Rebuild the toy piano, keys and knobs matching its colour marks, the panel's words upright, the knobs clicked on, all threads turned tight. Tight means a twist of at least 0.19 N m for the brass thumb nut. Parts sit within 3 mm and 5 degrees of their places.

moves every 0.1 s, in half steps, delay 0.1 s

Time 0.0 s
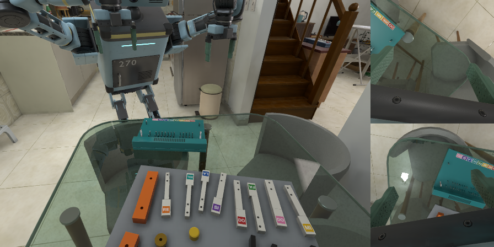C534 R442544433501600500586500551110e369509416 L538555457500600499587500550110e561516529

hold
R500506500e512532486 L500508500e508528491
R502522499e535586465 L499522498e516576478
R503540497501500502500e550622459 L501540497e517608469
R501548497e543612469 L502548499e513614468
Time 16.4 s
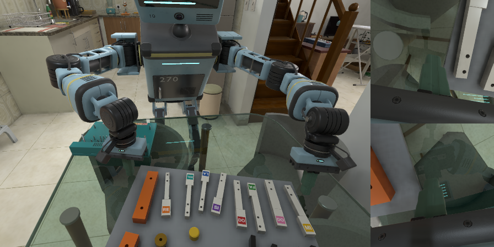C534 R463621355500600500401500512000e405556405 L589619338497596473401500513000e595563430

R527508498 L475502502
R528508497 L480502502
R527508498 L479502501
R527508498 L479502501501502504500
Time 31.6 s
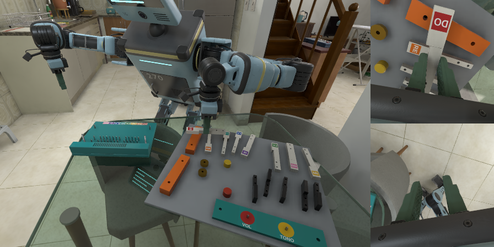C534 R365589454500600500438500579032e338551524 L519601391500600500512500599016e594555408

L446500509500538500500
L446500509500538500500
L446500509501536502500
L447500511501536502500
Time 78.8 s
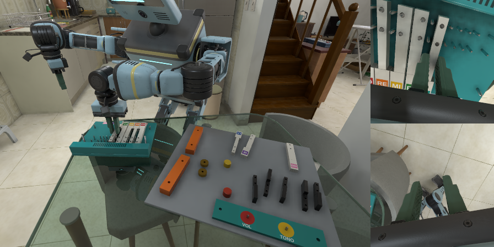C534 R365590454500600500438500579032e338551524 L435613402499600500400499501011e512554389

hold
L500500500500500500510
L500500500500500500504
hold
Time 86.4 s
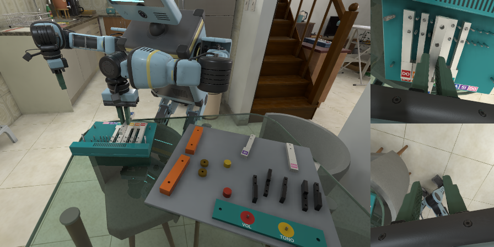C534 R365590454500600500438500579032e338551524 L442601401501600500400500504011e518547387

L418522506499492503500
L444530503
L471532501500498500500
L491520499
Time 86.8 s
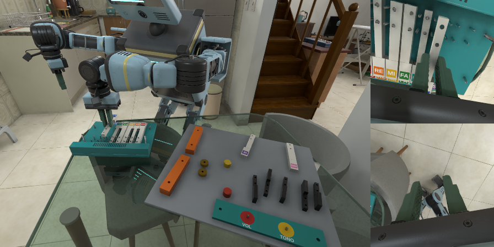C534 R365590454500600500438500579032e338551524 L429607402500600500400500500011e505551391

L497506499
hold
hold
L502506499501500502500
L500510500501498504500e508500498
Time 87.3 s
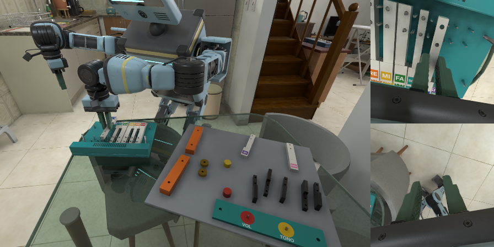C534 R365590454500600500438500579032e338551524 L428608402500600500400500500011e506551391

L500512500
L499512498
L502514499
L500512500
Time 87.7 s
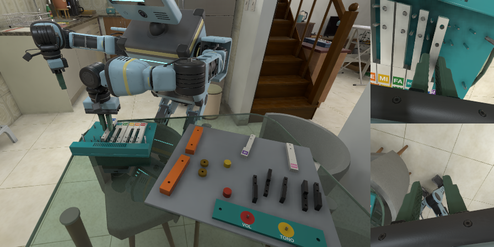C534 R365590454500600500438500579032e338551524 L428610402498600501400498500011e506552391

L500512500
L500512500
hold
hold
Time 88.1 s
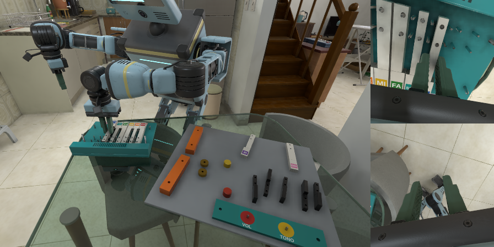C534 R365590454500600500438500579032e338551524 L429613402498600501400498500011e506553391

hold
L500500500500500500510
L500500500500500500504
hold
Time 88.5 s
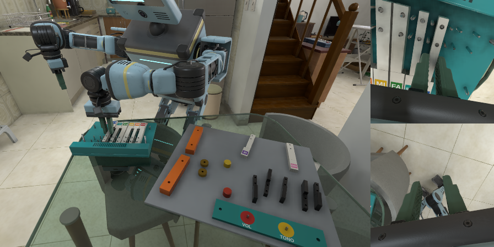C534 R365590454500600500438500579032e338551524 L429613402498600501400498499021e506553391

hold
L500490500
L500474500
L516460497500502500500
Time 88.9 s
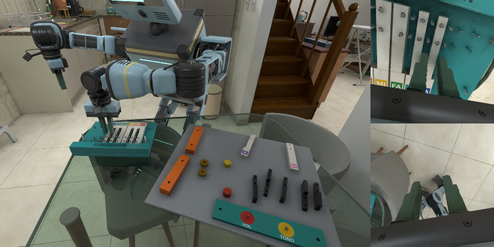C534 R365590454500600500438500579032e338551524 L429612402498600501400498499015e506552391

L545456496500506500500
L576466494500508500517
L594480492500510500500
L604494491502512499500
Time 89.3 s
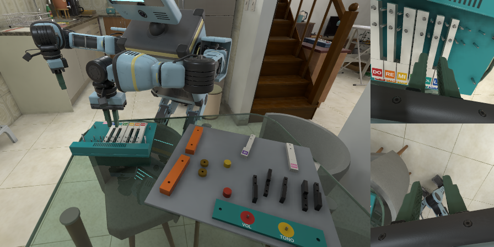C534 R365590454500600500438500579032e338551524 L440603401498600500400498504030e521548387

L607498492501512497500
L607500492499510498500
L607500492500510500500e609498504
L607502492502512499500e609496513
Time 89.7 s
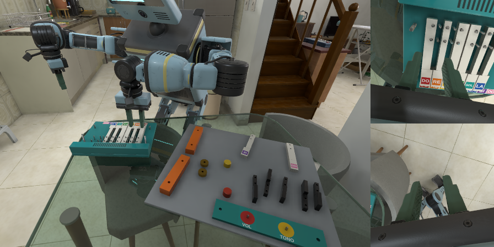C534 R365590454500600500438500579032e338551524 L467603398498600500401498513032e544549386

L605500493501512497500e603502519
L605500493499512498500e604506527
L607500492499512498500
L607500492502512499500
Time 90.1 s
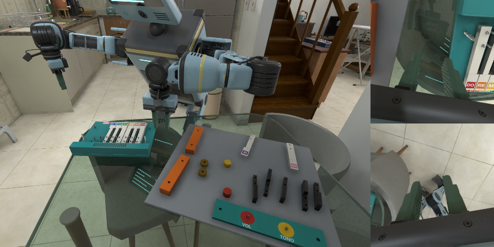C534 R365590454500600500438500579032e338551524 L490603396499600500403499523032e568550392

L607500492502510499500
L607500492499510498500
L605500493499512498500
L605500493502512499500
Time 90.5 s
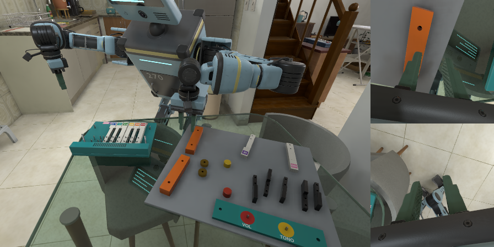C534 R365590454500600500438500579032e338551524 L514603395499600500405499531032e591553405

L606500490502510499500
L606500490499510498500
L605500493499512498500
L603502494499512498500
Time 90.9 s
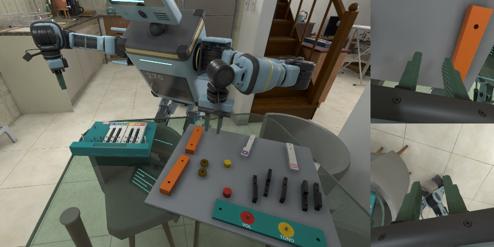C534 R365590454500600500438500579032e338551524 L534603393499600500407499537032e607557424

L603504492500512500500
Re498500501 L594508492500510500500e534514577
L586516493499510498500e526514567
L568524495499508498500e516510549
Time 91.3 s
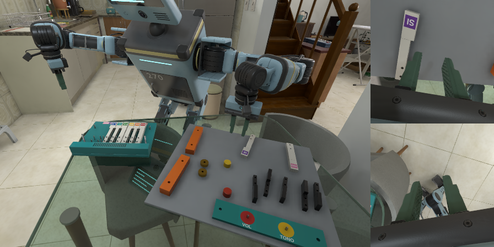C534 R365590454500600500438500579032e338551524 L558605391500600500411500546032e615559442

L541530497e510506530
L518526498500502500500
hold
hold
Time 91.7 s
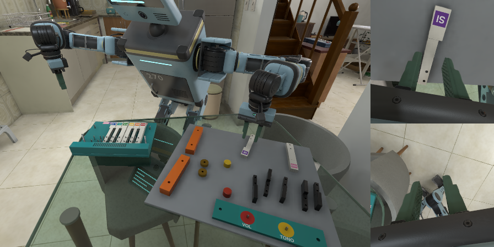C534 R365589454500600500438500579032e338551524 L564610390500600500412500548032e617560446

hold
L502514499
L504528499
L504532499
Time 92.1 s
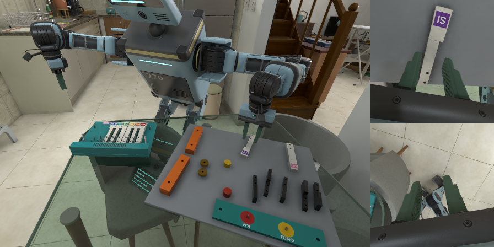C534 R365590454500600500438500579032e338551524 L564612390500600500412500548032e617560447

L502528499
L502516499
L500504500
hold
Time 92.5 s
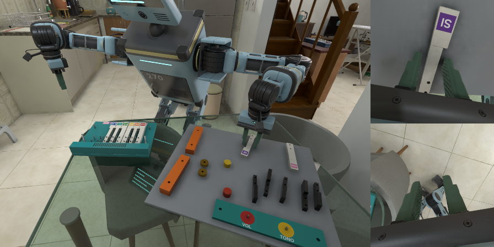C534 R365590454500600500438500579032e338551524 L565617390500600500412500548032e617560447

L500500500500502500480
L500500500
hold
hold
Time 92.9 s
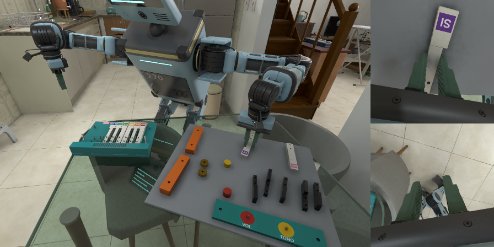C534 R365590454500600500438500579032e338551524 L565617390500600500413500549016e617560447

hold
L500500500500500500494
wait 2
L500482500
L498460501
L485438501500506500500
L469428502500516500500
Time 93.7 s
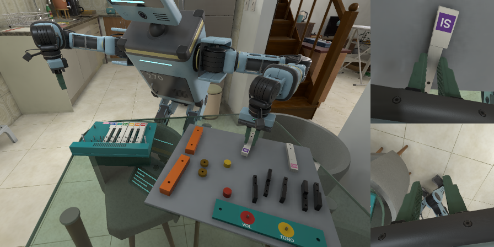C534 R365590454500600500438500579032e338551524 L563609390500600500413500550016e617559446

L451446505500526500500
L437472506500534500500
L430488506500536500500
L430496506500536500500
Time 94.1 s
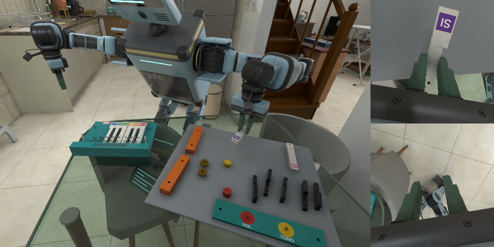C534 R365590454500600500438500579032e338551524 L551601391500600500428501569016e613558435

L430500506501538502500
L430500506501538502500
L430500506500538500500e463486438
L430500506500536500500e461482437
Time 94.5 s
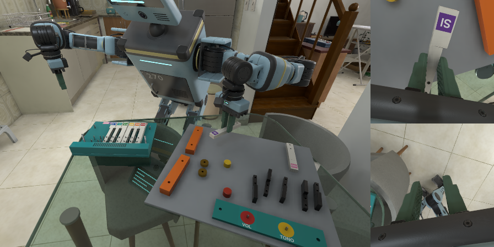C534 R365589454500600500438500579032e338551524 L535600393500600500450500587016e606556422

L428502507501536502500e457484438
L430502506501536502500e452488442
L430498506500538500500e450486443
L430498506500538500500
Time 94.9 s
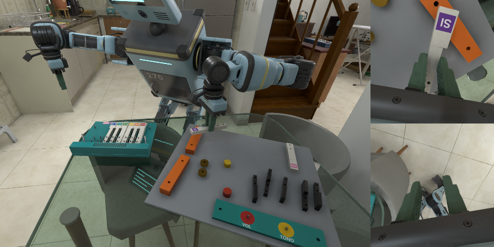C534 R365590454500600500438500579032e338551524 L520601395500600500477500597016e595553409

L428500507500536500500
L428500507501536502500
L430500504501538502500
L430500506500538500500
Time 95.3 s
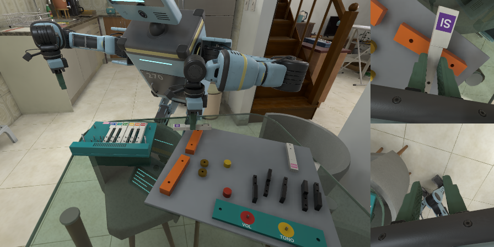C534 R365590454500600500438500579032e338551524 L504601396500600500505500600016e581551398

L430500506500536500500
L430500506500536500500e432492465
L430500506499538503500e432488472
L430500506499538503500
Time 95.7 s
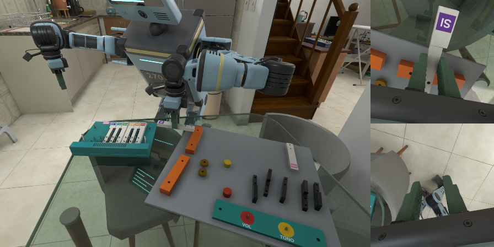C534 R365590454500600500438500579032e338551524 L489601398500600500533500594016e565550391

L430500506500536500500
L430500506500536500500
L430500506501536502500
L430500506501536502500
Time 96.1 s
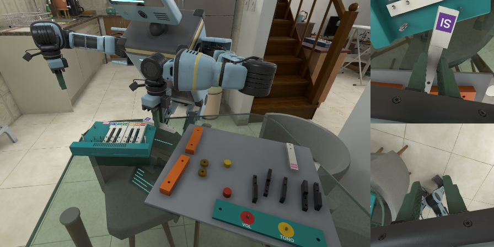C534 R365590454500600500438500579032e338551524 L475601399500600500555500583016e549550386

L430500506500538500500
L428500507500538500500e429492496
L428500507500536500500
L430500506498536501500
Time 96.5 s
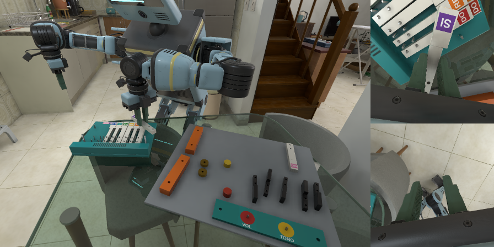C534 R365590454500600500438500579032e338551524 L459601401500600500576500564016e533549385

L430500506499538503500
L430500506501538502500
L430500506500536500500
L430500506500536500500
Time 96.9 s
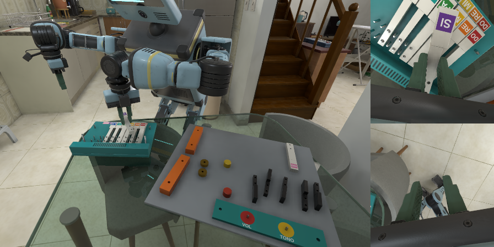C534 R365590454500600500438500579032e338551524 L444601402500600500592500540016e518550387

L430502506500536500500
L432504505501536502500
L439510505499534503500
L445518505498530501500
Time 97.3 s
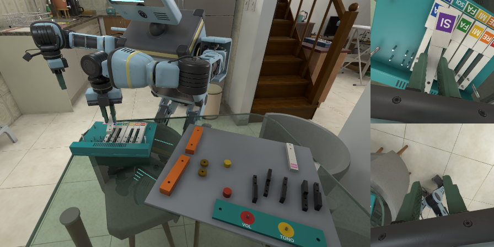C534 R365590454500600500438500579032e338551524 L427602404500600500599500511016e504551392

L461530504500520500500
L480534502500510500500
L494522500
L497506499
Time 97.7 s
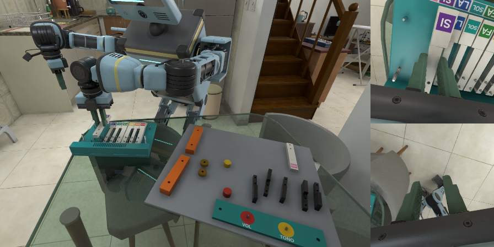C534 R365590454500600500438500579032e338551524 L422608404500600500600500501016e498554394

hold
hold
L501506502500502500500
L501512502497502499500
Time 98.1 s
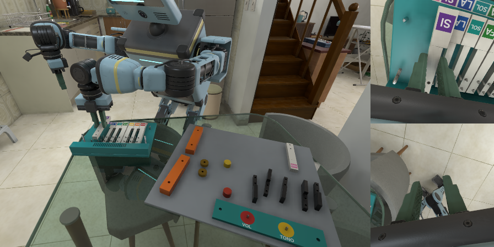C534 R365590454500600500438500579032e338551524 L422608404500600500600500500016e498554394

L500514500
L498512501
L500512500
L500512500
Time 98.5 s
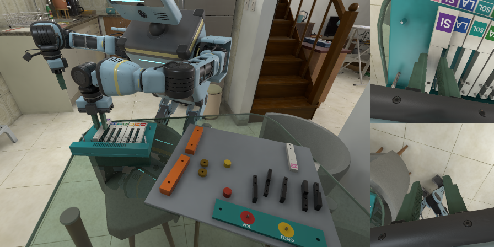C534 R365590454500600500438500579032e338551524 L422611405501600499600499500016e498556394

L500512500
L500512500
hold
hold
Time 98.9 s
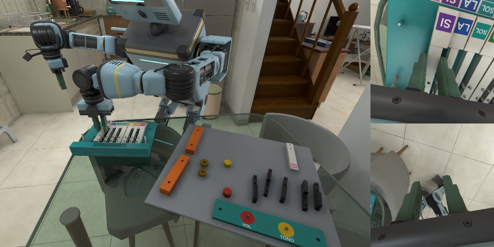C534 R365590454500600500438500579032e338551524 L422613405501600499600499500016e498557394

hold
L498500501500500500510
L498500501500500500504
L500500500
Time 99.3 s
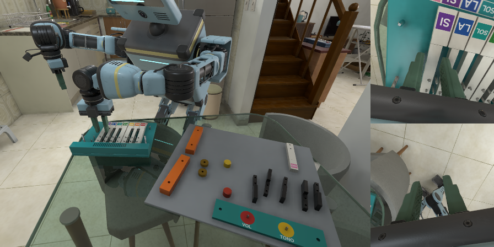C534 R365590454500600500438500579032e338551524 L421613405501600499600499500020e498557394

hold
L500490500
L500472500
L514460498500494500500
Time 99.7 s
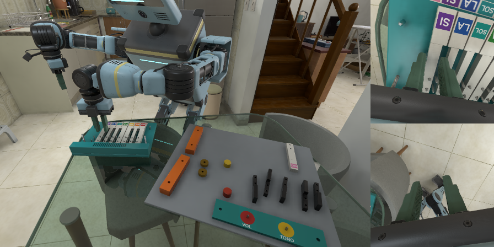C534 R365590454500600500438500579032e338551524 L422609405501600499600499500020e498556394

L538456494500482500500
L560464491500472500517e558474477
L574480488500466500500e572480474
L580494488500464500500
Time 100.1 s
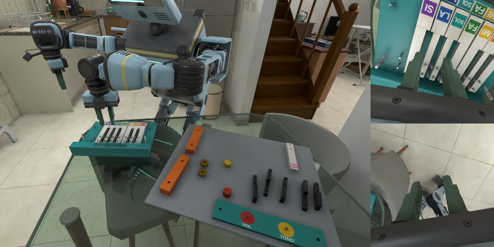C534 R365590454500600500438500579032e338551524 L433603403500600499598500519037e509551390

L582498488500462500500
L580500488500462500500
L580500488500464500500
L580500488500464500500
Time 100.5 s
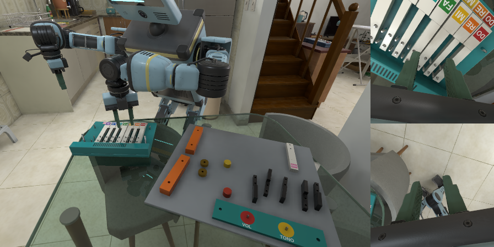C534 R365590454500600500438500579032e338551524 L451603400500600498589501546037e527551386

L582500486502462499500
L582500486502462499500
L580500488500464500500e584496506
L581500490500464500500e580492512
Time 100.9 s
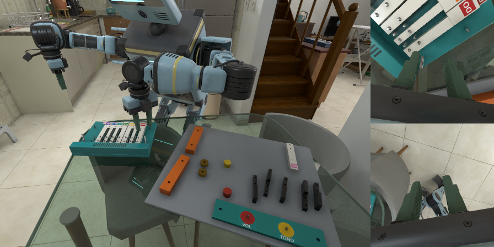C534 R365590454500600500438500579032e338551524 L469603397500600499572501569037e546551386

L580500488500464500500
L580500488500462500500
L580500488502462499500
L580500488502464499500
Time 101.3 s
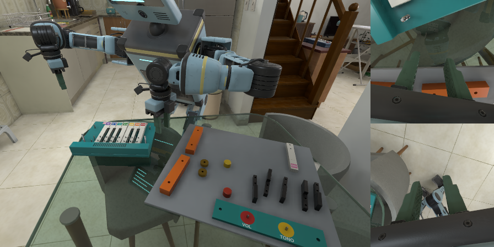C534 R365590454500600500438500579032e338551524 L487603394500600499550501587037e564551390

L582500488499464498500
L582500488499464498500
L580500488500462500500
L580500488500462500500
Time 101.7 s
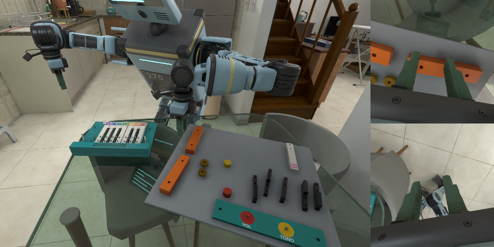C534 R365590454500600500438500579032e338551524 L505603391500600499523501597037e582553399

L580500488500464500500
L580500488500464500500
L580500488500462500500
L580500488502462499500
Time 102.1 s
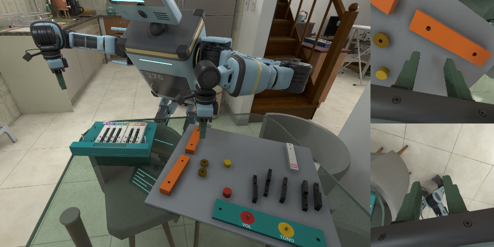C534 R365590454500600500438500579032e338551524 L525603388500600499491501600037e597555411

L580500487502464499500
L582500486499464498500
L582500488499464498500
L580500488500462500500
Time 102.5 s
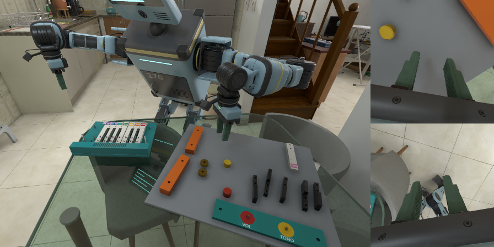C534 R365590454500600500438500579032e338551524 L541603385500600500468500595037e607557424

L580500488500462500500
L580500487500464500500
Re498500501 L580500487500464500500e522512549
L580500488499462498500e521512544
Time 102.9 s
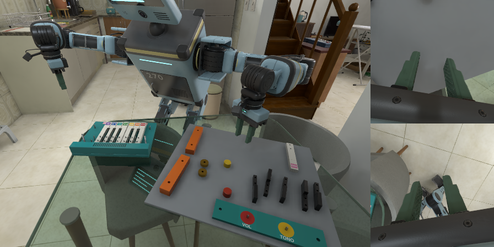C534 R365590454500600500438500579032e338551524 L561603382500600500439500579037e613558436

L582500488499462498500e517508541
L580500488500464500500e514506537
L580500488500464500500
L580502487499464498500
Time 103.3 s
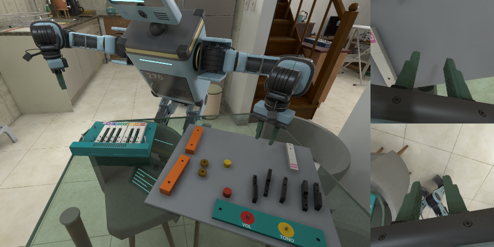C534 R365590454500600500438500579032e338550525 L576603380500600500421500562037e616560445

L578502487499464498500
L574508488500466500500
L570514490500468500500e505506515
L556522492499474498500
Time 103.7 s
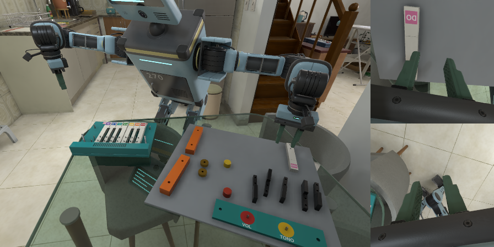C534 R365590454500600500438500579032e338550525 L593605377500600500408500539037e618560449

L534530493499484498500
L516528497
L506514500500498500500
hold
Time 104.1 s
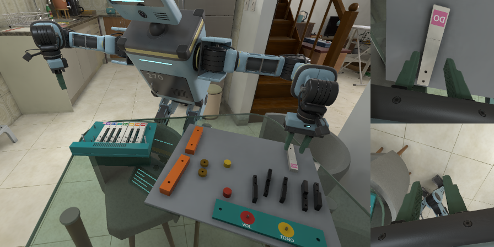C534 R365590454500600500438500579032e338550525 L598610376500600500405500532037e618560450

hold
hold
L501512497
L504526499
L504530499
